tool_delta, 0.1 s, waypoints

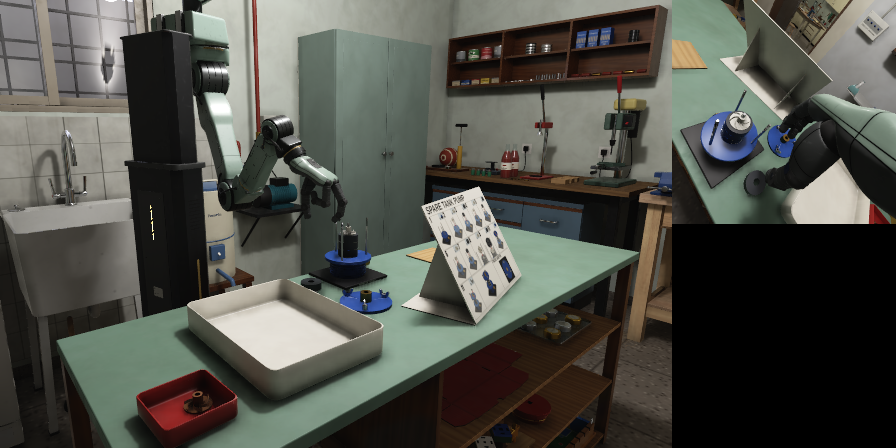R -38 249 1220, 1 100 0, 92 0 -40, 69, tips 20 12 149, 31 100 150, 8 100 150, -13 48 79. Base. Camera 457, 0 22 98, 100 0 0

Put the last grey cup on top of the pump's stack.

R478489569500499500499t500500500i500500500m500499500r500500499 B500500500
